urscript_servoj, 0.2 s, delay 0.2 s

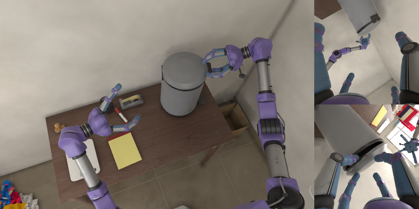R joints 55 39 52 129 -127 -27, 731 -452 403, 35 79 -51, 19 47 86, 69, tips 0 -44 181, 45 0 179, 0 44 178, -45 0 179. L joints 39 6 86 123 -106 -95, 673 41 476, 11 -99 -8, 96 13 -25, 171, tips 0 116 177, 140 0 161, 0 -75 179, -140 0 161. Camera 197 173 1434, 40 -24 -89, -48 -88 2
servoj([0.9647, 0.6782, 0.9038, 2.2562, -2.2120, -0.4785]) # right
rq_move(165) # right
set_thumb([0.000, -0.044, 0.181]) # right
set_index([0.045, 0.000, 0.179]) # right
set_middle([0.000, 0.044, 0.178]) # right
set_ring([-0.045, 0.000, 0.179]) # right
servoj([0.6880, 0.1092, 1.5057, 2.1383, -1.8545, -1.6665]) # left
rq_move(32) # left
set_thumb([0.000, 0.116, 0.177]) # left
set_index([0.140, 0.000, 0.161]) # left
set_middle([0.000, -0.075, 0.179]) # left
set_ring([-0.140, 0.000, 0.161]) # left

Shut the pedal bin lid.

servoj([0.9284, 0.6850, 0.9254, 2.2450, -2.1515, -0.5119]) # right
rq_move(162) # right
set_thumb([0.000, -0.047, 0.177]) # right
set_index([0.045, 0.000, 0.180]) # right
set_middle([0.000, 0.045, 0.179]) # right
rq_move(31) # left
set_ring([-0.140, 0.000, 0.160]) # left
